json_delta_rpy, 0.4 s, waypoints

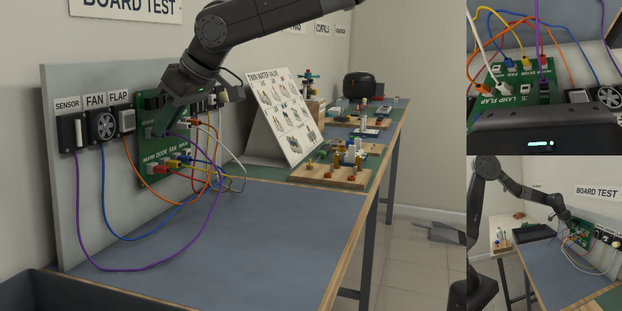R 588 -416 1076, 42 -37 -83, 66 75 0, 17. Camera 713 401 1230, -30 -92 -24, -95 30 1

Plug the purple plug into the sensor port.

{"arm": {"position": {"x": 5.6, "y": -5.2, "z": 1.1}, "rotation": {"roll": -0.8, "pitch": -0.6, "yaw": 0.1}, "grip": 0.00}}
